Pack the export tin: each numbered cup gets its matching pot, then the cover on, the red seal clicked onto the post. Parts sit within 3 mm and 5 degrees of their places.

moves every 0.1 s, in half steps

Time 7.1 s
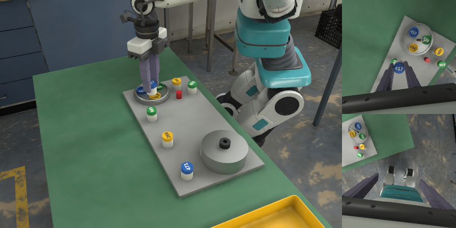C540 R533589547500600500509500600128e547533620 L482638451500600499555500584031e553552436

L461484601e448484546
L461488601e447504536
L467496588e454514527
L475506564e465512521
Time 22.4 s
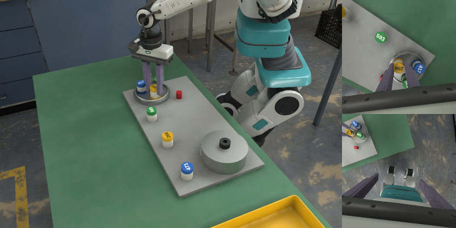C540 R533589547500600500509500600128e547533620 L485656467500600500411500546031e545553440

L500512500
hold
hold
L500504500500500500512
hold
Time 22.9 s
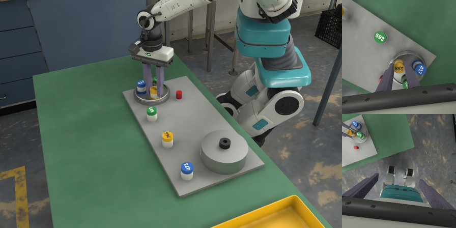C540 R533589547500600500509500600128e547533620 L485657467500600500411500546031e545553440

hold
hold
hold
hold
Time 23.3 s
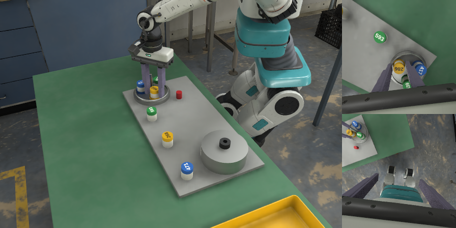C540 R533589547500600500509500600128e547533620 L485658467500600500411500546043e544554440

L498494500
L498474500
L500452500
L504446497
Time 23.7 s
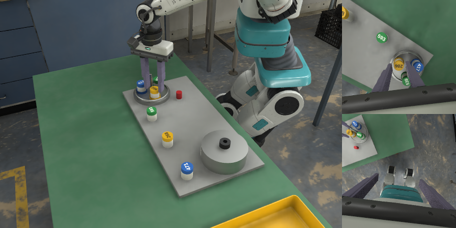C540 R533589547500600500509500600128e547533620 L485651467500600500411500546043e546552440

L507452491500502500500
L522466468500506500500
L540478441500508500500
L553486425500508498500
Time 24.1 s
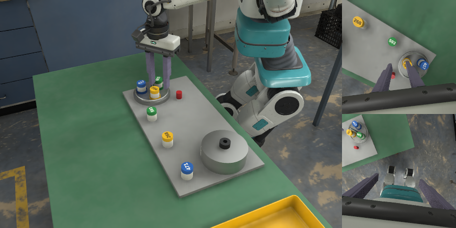C540 R533589547500600500509500600128e547533620 L491644458499600500413499549043e556552434

L560490416500508498500e579528450
L562492414500508498500e584534453
L562492414498508498500e583536461
L562494414498508498500e579524476
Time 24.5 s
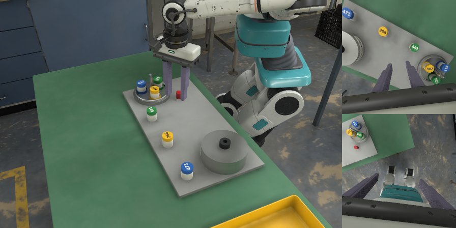C540 R533589547500600500509500600128e547533620 L504642440499600501416499555043e574560423

L562494414498510498500e575504491
L564496412498510498500e569488502
L564496412498508498500e562480509
L563496410498508498500e554480512
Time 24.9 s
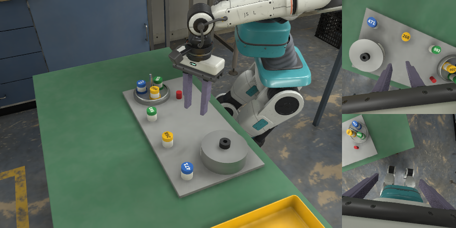C540 R533589547500600500509500600128e547533620 L518641421499600501421499561043e590559423

L563498410498508498500
L562500414500508498500
L559502418500508498500
L548508432498508498500
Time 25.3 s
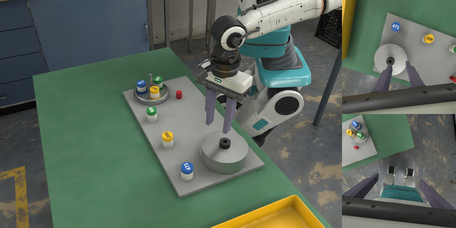C540 R533589547500600500509500600128e547533620 L531641403500600501425499566043e600557425

L535510452498508500500
L518506475
hold
L500500500498500498500
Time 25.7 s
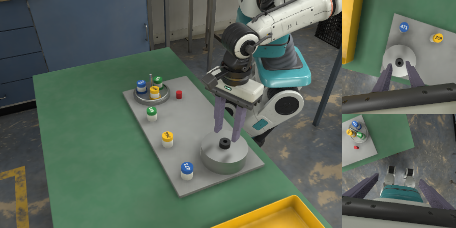C540 R533589547500600500509500600128e547533620 L534642398500600500427499568043e603558425

hold
L500504500
L498522500
L498542502
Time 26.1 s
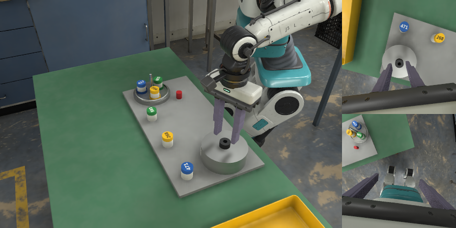C540 R533589547500600500509500600128e547533620 L534646398500600500427500568043e602558425

L498544502
L500534502
L500518500
hold
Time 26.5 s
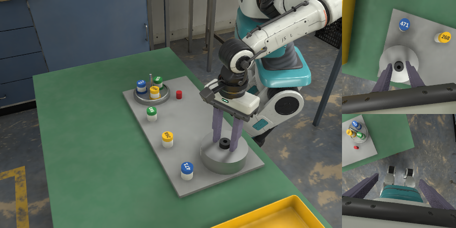C540 R533589547500600500509500600128e547533620 L534652398500600500427500568043e601560424

hold
L500500500
L500500500500500500476
hold
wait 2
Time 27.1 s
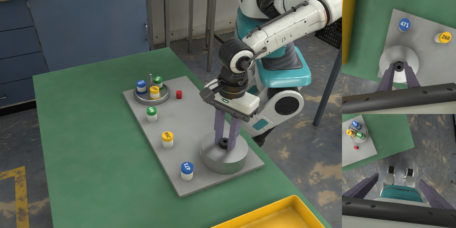C540 R533589547500600500509500600128e547533620 L534652398500600500427500568029e601560424

L498498502
L490482514
L480462527
L465450548
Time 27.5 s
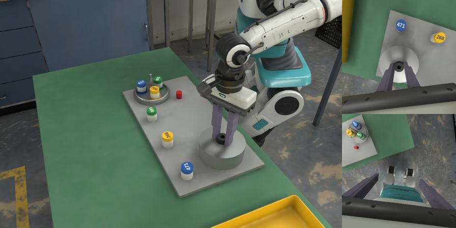C540 R533589547500600500509500600128e547533620 L532648401500600500427500568029e600559424

L451448566
L443452577
L441456580e461498496
L441460580e455502495
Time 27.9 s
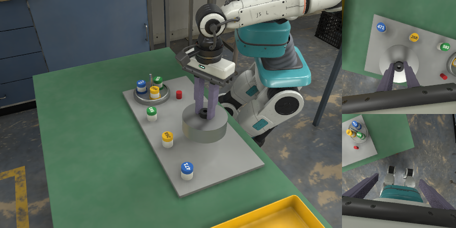C540 R533589547500600500509500600128e547533620 L520638417501600499427501568029e594558423

L441464580e448508494
L439466580e441506497
L439466580e436492506
L438466582e432476518
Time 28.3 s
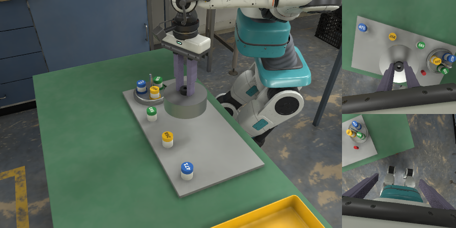C540 R533589547500600500509500600128e547533620 L507630435501600499427501568029e581558423

L439470580e434462530
L451484566
L464494546
L479498523
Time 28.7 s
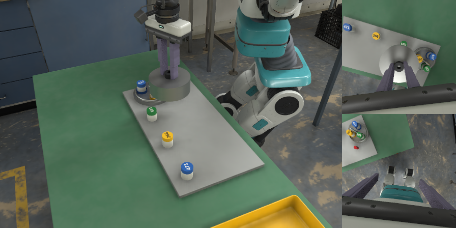C540 R533589547500600500509500600128e547533620 L497627449501600499427501568029e568551429

hold
hold
hold
L489498520
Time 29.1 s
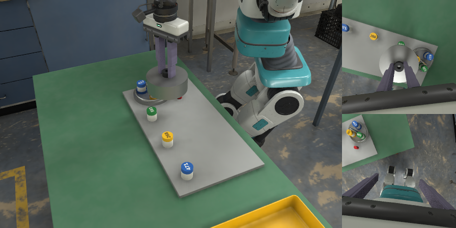C540 R533589547500600500509500600128e547533620 L496627450500600500427500568029e568551430

L476498544
L465498566
L457502579
L456512582
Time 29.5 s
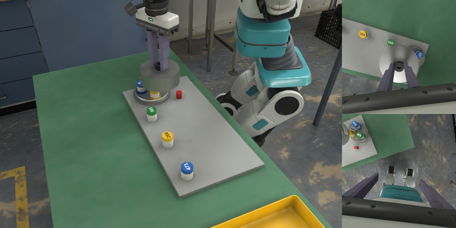C540 R533589547500600500509500600128e547533620 L489627463501600499427501568029e558546438

L459524577e441504535
L470536555e452522515
L480546531e464532499
L492544513e478528491
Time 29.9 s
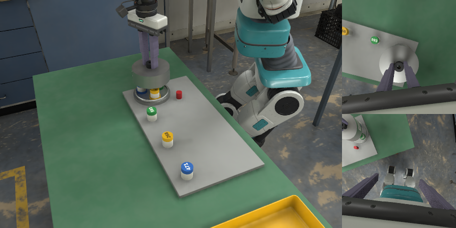C540 R533589547500600500509500600128e547533620 L482635475500600499427501568029e546549443

L499538504
L500528500
L500522500
L502520500
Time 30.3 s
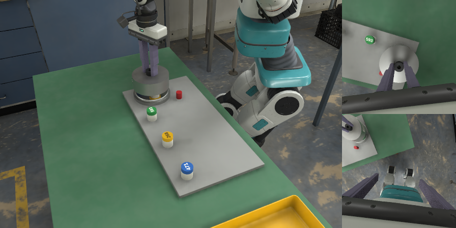C540 R533589547500600500509500600128e547533620 L481642476500600500427500568029e544552442

L502518500500502500500
L500510498
L500502500500500500500
hold
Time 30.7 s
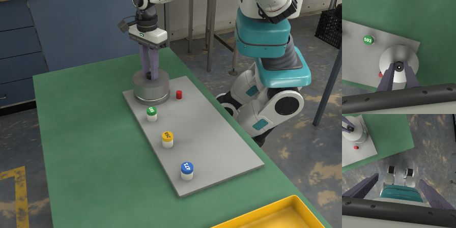C540 R533589547500600500509500600128e547533620 L482645476500600500427500568029e544553442

L500498500
L500500500
L500508500
L500518500
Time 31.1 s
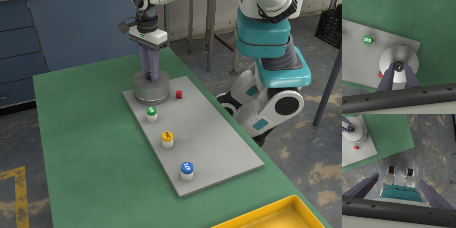C540 R533589547500600500509500600128e547533620 L482647476500600500427500568029e543553442

L500520500
L500516500
L500508500
hold
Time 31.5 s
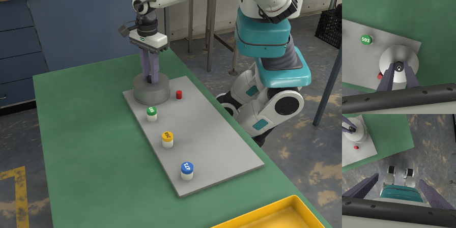C540 R533589547500600500509500600128e547533620 L482649476500600500427500568029e542554442

hold
L500508500500500500510
L500508500500500500508
hold
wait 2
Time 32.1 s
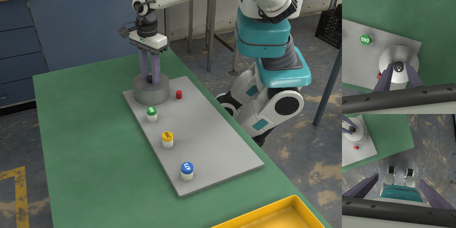C540 R533589547500600500509500600128e547533620 L482650476500600500427500568039e542554442

hold
L500488500
L500464500
L506442499500508500500
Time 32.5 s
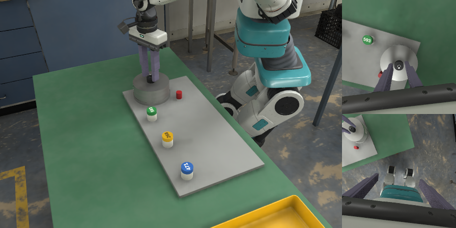C540 R533589547500600500509500600128e547533620 L482644476500600500428500569037e543553442

L516436498500522500500
L533448493500532500500
L557466487500536500500
L574486483500538498500
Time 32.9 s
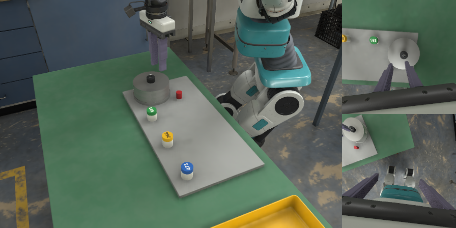C540 R533589547500600500509500600128e547533620 L491635474499600500447499585037e552552436

L584508481500536498500
L574522483500536498500
L553528488500536498500
L529524494500528498500
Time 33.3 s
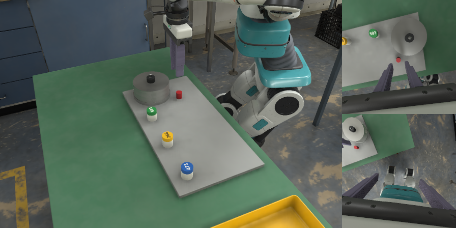C540 R533589547500600500509500600128e547533620 L505639471500600500471500596037e564560426

L512512498
hold
hold
L502520500500500500500
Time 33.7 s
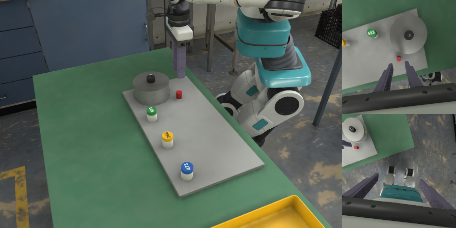C540 R533589547500600500509500600128e547533620 L506640471500600500474500597037e564561425

L502542500
L502558500
L502564500
L502566500
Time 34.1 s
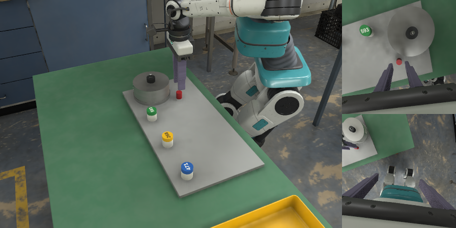C540 R533589547500600500509500600128e547533620 L506653471500600500474500597037e562564425

L500562500
L498548500
L500530500
L500514500
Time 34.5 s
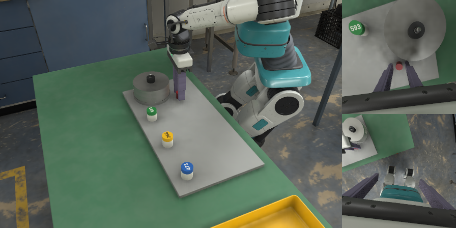C540 R533589547500600500509500600128e547533620 L506663471500600500474500597037e559566425

hold
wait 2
L500500500500500500473
hold
hold
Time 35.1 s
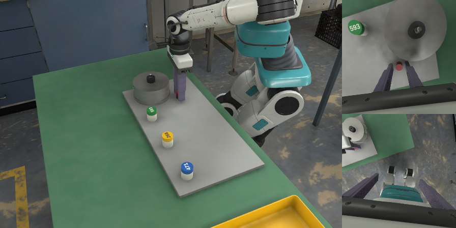C540 R533589547500600500509500600128e547533620 L506663471500600500474500597029e559566425

hold
hold
hold
L500486500
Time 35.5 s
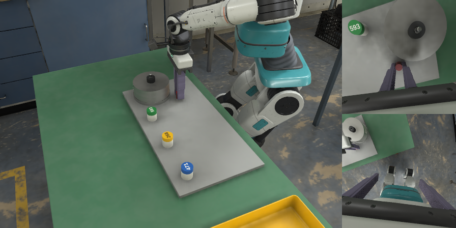C540 R533589547500600500509500600128e547533620 L506662471500600500474500597020e559566425

L500460500
L496434501
L490414501
L475408506
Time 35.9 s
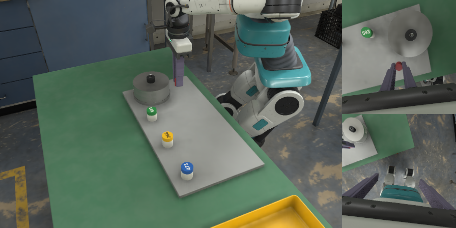C540 R533589547500600500509500600128e547533620 L504647471500600500474500597020e562563425

L451416511
L428432517
L414448519
L420468518
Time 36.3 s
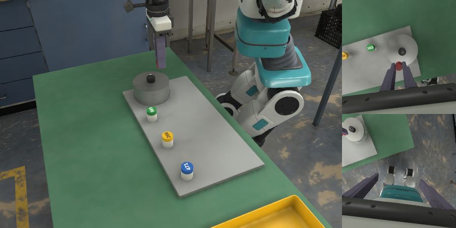C540 R533589547500600500509500600128e547533620 L488633474501600500474500597020e553552435

L442492515
L465504507
L486504502
hold
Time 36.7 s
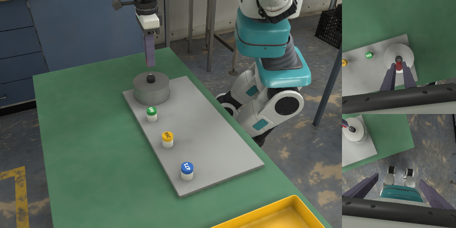C540 R533589547500600500509500600128e547533620 L482633476500600500474500597020e546551441

hold
hold
L500522500
L500542500
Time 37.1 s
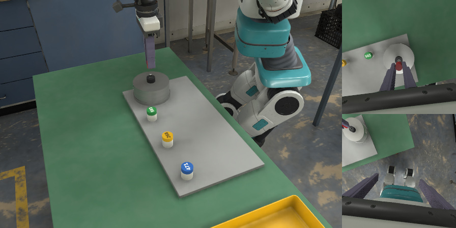C540 R533589547500600500509500600128e547533620 L482636476500600500474500597020e546551440

L500544498
L500532498500502502500
L500526500
L500522500
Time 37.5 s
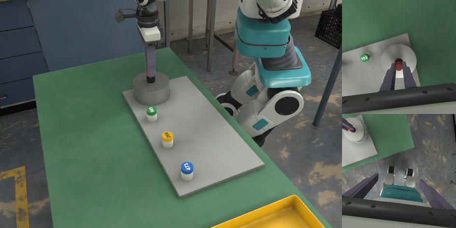C540 R533589547500600500509500600128e547533620 L482643476500600500475500597020e545554440

L500514500
hold
hold
L502512500
L500522500
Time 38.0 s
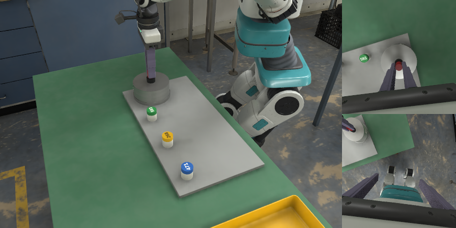C540 R533589547500600500509500600128e547533620 L482644476499600500475500597020e544554440

L500530500
L500534498500500498500
R496502499 L500540498
L500544498
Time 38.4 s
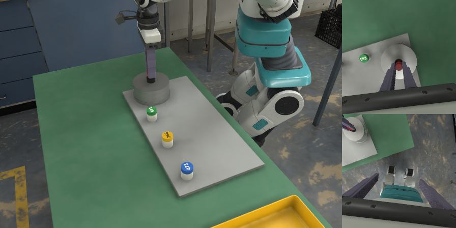C540 R534589547499600500509500600128e547533620 L482644476499600500475500597020e544554440

L500546498
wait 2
L502526498
L502508500
L500500500
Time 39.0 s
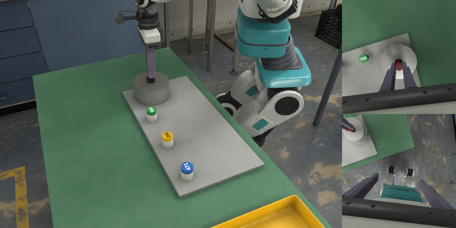C540 R533589547500600500509500600128e547534620 L482644476500600500475500597020e544554440

L500498500
L500496500
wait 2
L500496500500500500515
hold
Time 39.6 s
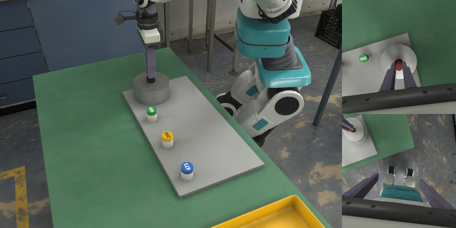C540 R533589547500600500509500600128e547533620 L482644476500600500475500597020e544554440

hold
hold
hold
hold
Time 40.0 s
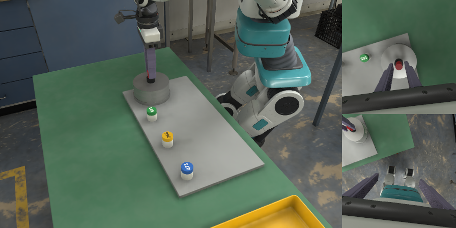C540 R533589547500600500509500600128e547533620 L482643476500600500475500597035e544554440

L500488500
L500466500
L494440499
L483422496
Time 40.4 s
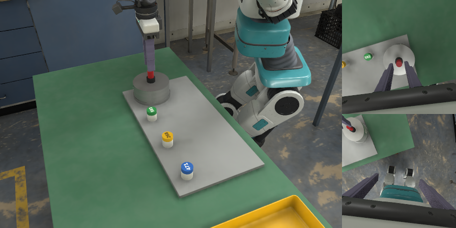C540 R533589547500600500509500600128e547533620 L481634476500600500475500597035e546552440

L477424495
L473440494
L479464495
L490486498
